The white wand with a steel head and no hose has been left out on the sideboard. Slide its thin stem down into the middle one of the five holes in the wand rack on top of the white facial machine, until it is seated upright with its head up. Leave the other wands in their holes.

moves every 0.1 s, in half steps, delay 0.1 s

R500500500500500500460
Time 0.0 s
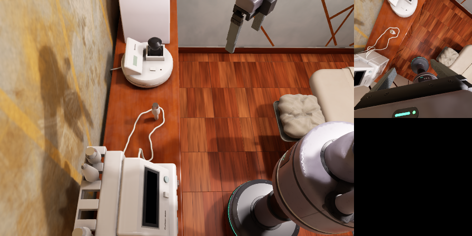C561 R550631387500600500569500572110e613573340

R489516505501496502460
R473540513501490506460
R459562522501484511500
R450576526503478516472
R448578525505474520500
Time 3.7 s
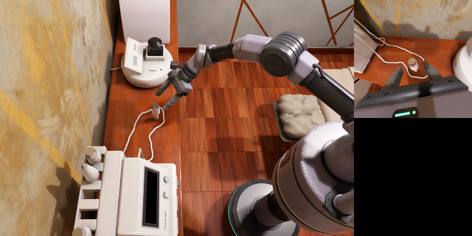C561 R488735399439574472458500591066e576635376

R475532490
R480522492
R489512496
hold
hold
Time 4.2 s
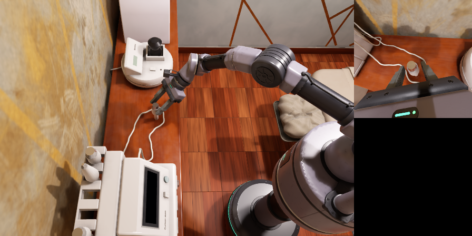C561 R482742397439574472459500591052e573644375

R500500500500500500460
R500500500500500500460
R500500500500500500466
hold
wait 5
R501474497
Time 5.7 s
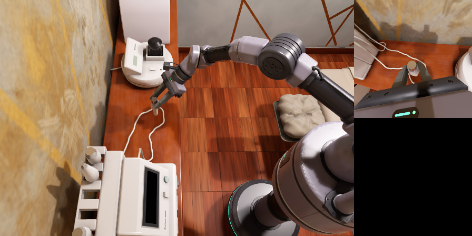C561 R482727395439574474460499592034e575630372

R493402459500504500500
R493406454497504499500
R492408451497506499500
R492410446500506500500
R491414440500508500500
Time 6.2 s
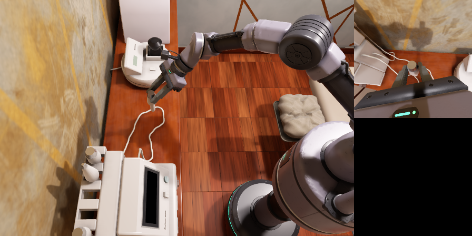C561 R480701384437574477465500594034e579607362

R490416438500508500500
R489418436499508498500
R489420436499508498500
R490422434500508500500
R489422432498508501500
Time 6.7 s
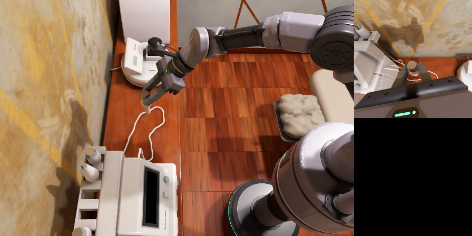C561 R478678367436575483473499596034e585591347

R489424432498508501500
R489426432500508500500
R490426429500510500500
R489426427500510500500
R487428426500508500500
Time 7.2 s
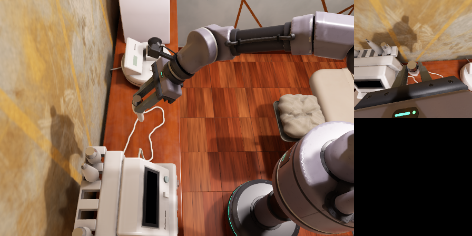C561 R475657348435575489482499598034e593582334

R484432426500508500500
R480440423498508501500
R478448417498508501500
R471462412500508500500
R465478408500508500500
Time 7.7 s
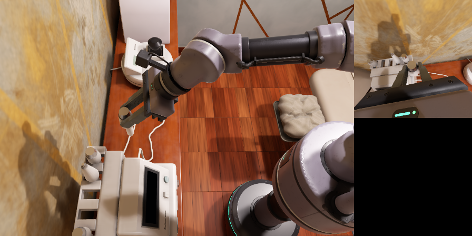C561 R471640326434575494490499600034e594579324

R457498410499506503500
R452516414499506503500
R447526419
R441528424498502501500
R441526437
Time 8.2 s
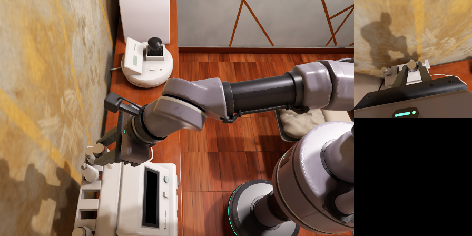C561 R459640302434575499497499600033e583588313

R445522451499500503500
R458516467
R467510478
R481504489
hold
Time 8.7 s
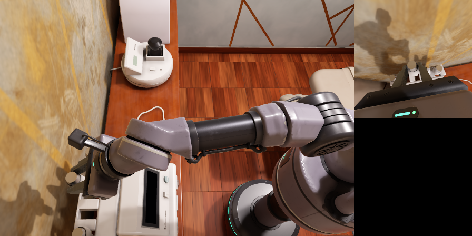C561 R446645289434575499498499600033e568607306

hold
hold
hold
R504516505
R511530508
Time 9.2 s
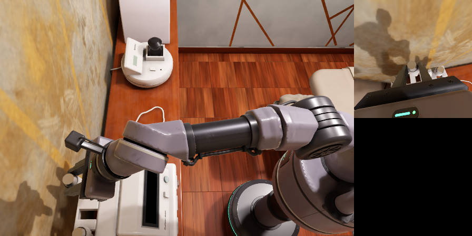C561 R445646289434575499498500600033e568606306

R510534506
R505538502
R500544500500500500500
R500544500
R500542500
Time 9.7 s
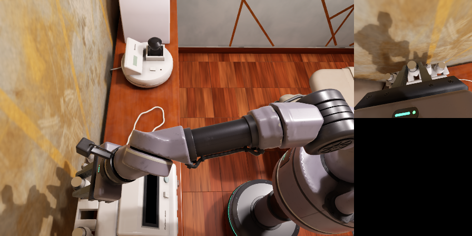C561 R446656290433575499498500600033e570603306

R500540500
R500536500
R503530501
R503524501
R500518500
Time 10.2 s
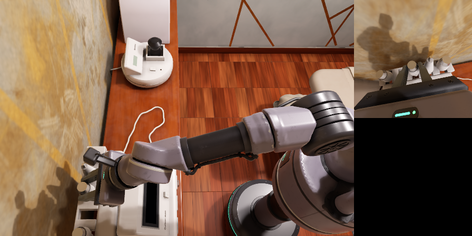C561 R446666290433575499497499600033e569604306

hold
hold
R500502500500500500510
R500504500500500500506
hold
hold
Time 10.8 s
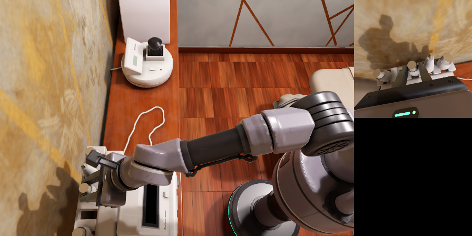C561 R446668290433574499497499600033e569605306

R500502500
hold
R503496501
R509478500
R518454500
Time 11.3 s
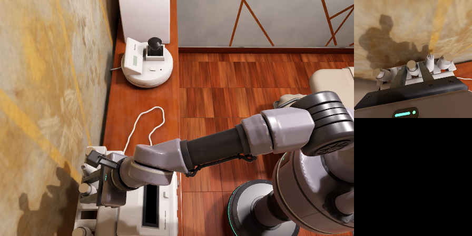C561 R447668290433574499497499600039e570603306

R527434500
R536426500500500500540
R547428502
R558434501
R557446499
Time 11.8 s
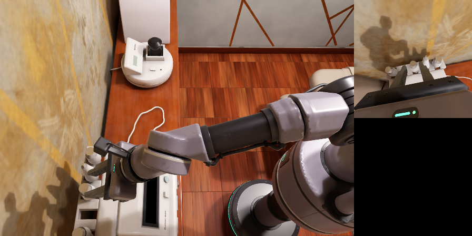C561 R455652290433574499497499600039e579593308

R548462499
R527482500
hold
hold
hold
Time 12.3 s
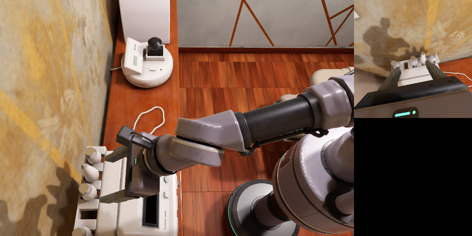C561 R465643290433574499497499600079e588584309

hold
hold
hold
hold
hold
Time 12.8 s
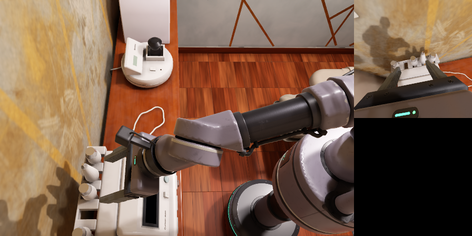C561 R465643290433574499497499600079e588584309

hold
hold
hold
hold
hold
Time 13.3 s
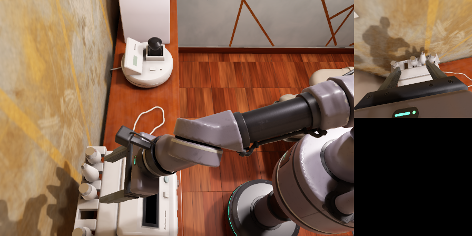C561 R465643290433574499497499600079e588584309

done
